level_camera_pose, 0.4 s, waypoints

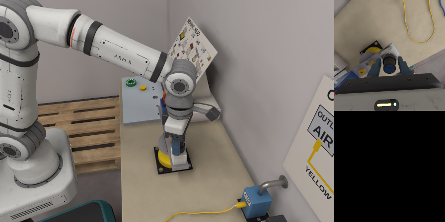R 28 506 473, 0 100 0, -33 0 -94, 45. Camera 673, -1 63 78, 100 2 0
R507627368500600500467500406045

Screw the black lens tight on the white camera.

R507627368500600500467500406005
